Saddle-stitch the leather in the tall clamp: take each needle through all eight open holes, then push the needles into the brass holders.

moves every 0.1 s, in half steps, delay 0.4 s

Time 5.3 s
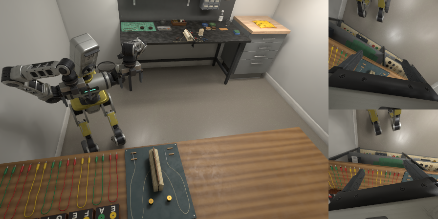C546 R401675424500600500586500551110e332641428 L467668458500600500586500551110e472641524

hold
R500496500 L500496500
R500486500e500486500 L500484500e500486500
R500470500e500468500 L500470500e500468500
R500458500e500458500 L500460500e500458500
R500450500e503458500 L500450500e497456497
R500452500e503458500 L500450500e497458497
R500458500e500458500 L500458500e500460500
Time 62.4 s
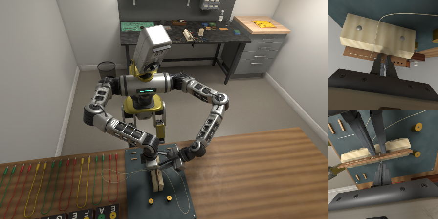C546 R500716353500600500518500402001e435654385 L511716356420558485518499402014e589663424

R510500502
R508500500
hold
hold
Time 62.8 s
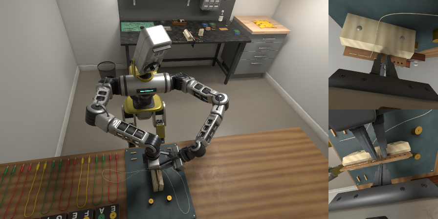C546 R503716354500600500518500402001e437654385 L511716356420558485518499402014e589663424

hold
hold
L500500500501500501486
hold
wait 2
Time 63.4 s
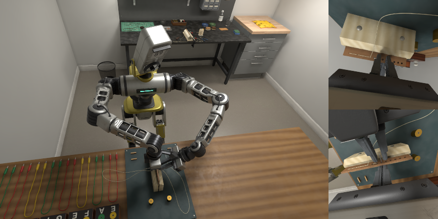C546 R504716354500600500518500402001e439654385 L511716356420558485518499402014e589663424

hold
hold
R500500500500500500510
hold
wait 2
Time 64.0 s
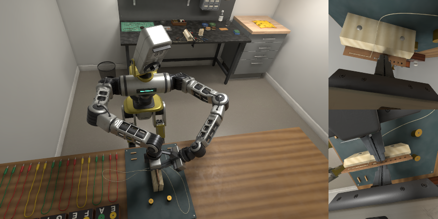C546 R504716354500600500518500402001e439654385 L511716356419557485518500402001e589663424

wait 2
R500500500500500497500 L501500499
R500500500502500493500 L504500499
R500500500503500486500 L507500502
R500500500505500479500 L510500502
R500502500507500469500 L511500503
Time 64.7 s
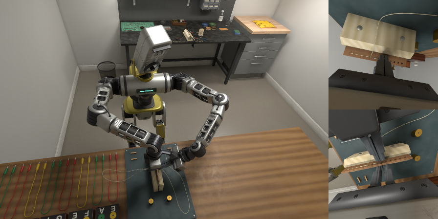C546 R504716354500600500518500402011e439654385 L511716356419557485518500402001e589663424

R500502500508500459500 L511500503
R500502500509500454500 L510500502
R501500501509500451500 L510500502
R503500500509500451500 L511500503
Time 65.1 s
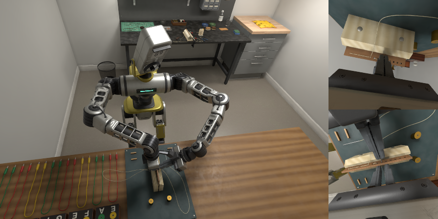C546 R504716354511599502518500402011e434656384 L513716356419557485518500402001e590663424

R503500500510500452500 L511500503
R500500500508500456500 L511500500
R500500500507500463500 L511500500
R501500499505500473500 L510500502
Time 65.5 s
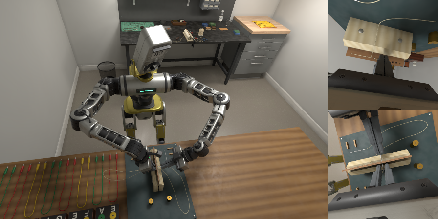C546 R504716354543590508518500402011e417664384 L515716356419557485518500402001e591663426

R503500500503500483500 L508500503
R501500501503500492500
hold
hold
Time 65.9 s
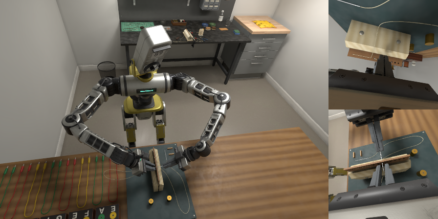C546 R504716354570571512518499402011e406676387 L517716357419557485518500402001e593663427

hold
R500500500500500500489
hold
L500500500
